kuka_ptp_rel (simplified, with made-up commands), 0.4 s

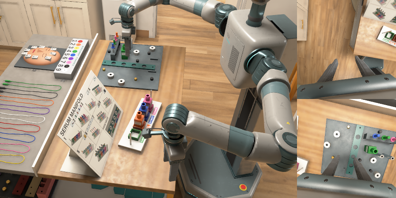R joints 83 61 -80 105 -92 94 -122, 575 -392 157, 0 0 -100, -26 -96 -1, 57. L joints 103 70 -89 95 -84 103 -154, 554 519 278, 0 0 -100, 0 -100 0, 71. Torso joints 762. Base. Camera 754 1086 1181, -15 -71 -69, -98 19 2

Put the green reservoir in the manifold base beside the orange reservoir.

R: PTP_REL {A1 0.11, A2 4.86, A3 -1.19, A4 -8.65, A5 0.18, A6 -1.66, A7 -15.75}
L: PTP_REL {A1 0.16, A2 -0.10, A3 0.08, A4 -0.17, A5 0.07, A6 0.24, A7 -0.04}
SET_torso({t1 -2.1})
